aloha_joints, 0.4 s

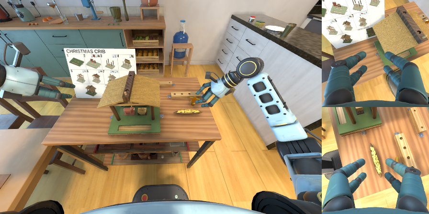R joints 39 46 -21 104 79 -96 51, 503 -214 146, 18 47 -86, 95 -29 4, 43, tips 19 -29 131, 19 30 131, -19 30 131, -19 -30 131. L joints 94 99 -67 129 -79 73 -81, 431 326 288, 57 -25 -78, -40 -92 0, 39, tips 19 28 131, 19 -28 131, -19 -28 131, -19 28 131. Torso joints 643. Base. Head -2 50. Camera 128 -2 539, 64 -2 -77, -3 -100 0
[1.645, 1.722, -1.169, 2.243, -1.373, 1.276, -1.412, 0.35, 0.019, 0.028, 0.131, 0.019, -0.028, 0.131, -0.019, -0.028, 0.131, -0.019, 0.028, 0.131, 0.678, 0.804, -0.361, 1.815, 1.386, -1.677, 0.898, 0.38, 0.019, -0.029, 0.131, 0.019, 0.030, 0.131, -0.019, 0.030, 0.131, -0.019, -0.030, 0.131, 0.643, 0.000, 0.000, 0.000, -0.033, 0.874]

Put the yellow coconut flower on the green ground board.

[1.646, 1.773, -1.172, 2.243, -1.341, 1.254, -1.481, 0.35, 0.019, 0.028, 0.131, 0.019, -0.029, 0.131, -0.019, -0.028, 0.131, -0.019, 0.028, 0.131, 0.761, 0.654, -0.559, 1.592, 1.289, -1.683, 0.649, 0.39, 0.019, -0.030, 0.131, 0.019, 0.030, 0.131, -0.019, 0.030, 0.131, -0.019, -0.030, 0.131, 0.643, 0.000, 0.000, 0.000, -0.033, 0.874]
